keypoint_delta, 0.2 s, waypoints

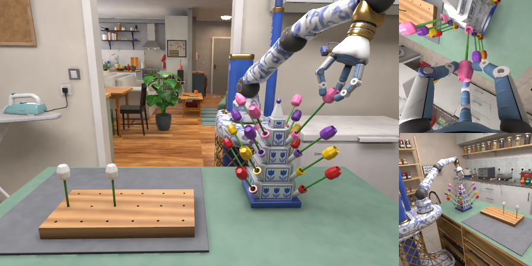R 354 85 667, -33 94 -7, 94 32 -16, 27, tips 0 -22 146, 19 11 146, -17 10 146. Base. Camera 452, 0 28 96, 100 -1 0

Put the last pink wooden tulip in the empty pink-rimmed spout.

R498539501499496510470492516t500507497i490495495m509494496 B500501500
